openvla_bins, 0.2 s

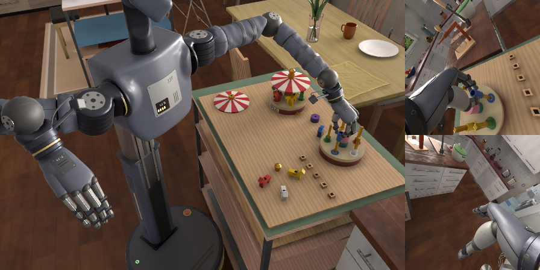R -241 141 720, 5 74 67, 76 40 -51, 96, tips 15 -12 123, 21 106 124, 4 106 125, -13 107 122, -28 104 102. L 533 -7 1288, 12 71 69, -61 -50 61, 13, tips 15 -31 124, 24 -59 125, 6 -59 125, -10 -42 56, -22 -42 51. Base. Camera 1903, -5 -74 -67

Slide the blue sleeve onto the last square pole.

128 128 128 128 128 128 255 128 128 128 128 128 128 128 128 128 128 128 128 128 128 128 128 144 142 128 128 128 1 128 128 128 128 128 128 128 128 128 128 128 128 128 128 128 128 128 128
